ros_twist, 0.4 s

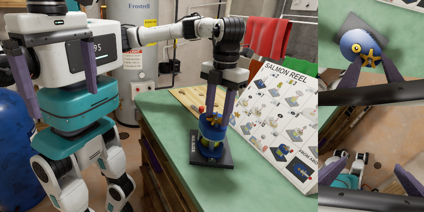R 298 -226 290, 0 0 -100, 0 -100 0, 128. L 537 105 155, 1 0 -100, 93 -37 1, 51. Base. Camera 670 -462 476, -46 76 -45, 85 52 1

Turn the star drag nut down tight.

right_twist: {linear: {x: 0.000, y: 0.000, z: 0.000}, angular: {x: 0.00, y: 0.00, z: 0.00}}
right_gripper: {position: 0.128}
left_twist: {linear: {x: 0.000, y: -0.005, z: 0.000}, angular: {x: 0.00, y: 0.00, z: -1.84}}
left_gripper: {position: 0.036}
cmd_vel: {linear: {x: 0.000, y: 0.000}, angular: {z: 0.000}}
